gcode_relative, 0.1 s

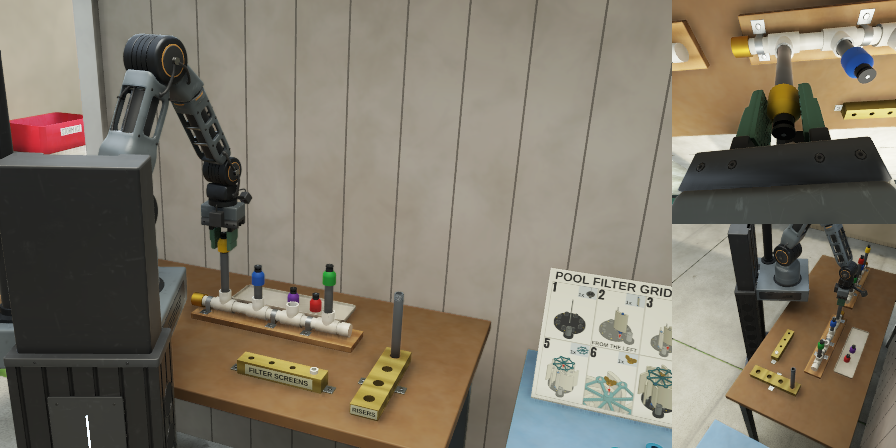R 347 -169 205, 0 0 -100, -30 -95 0, 31. Base. Camera -1204 -367 774, 95 -5 -31, -4 -100 3

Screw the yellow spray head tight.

G91 G1 X0.0 Y0.0 Z0.0 A0.0 B0.0 C0.0 S45.7
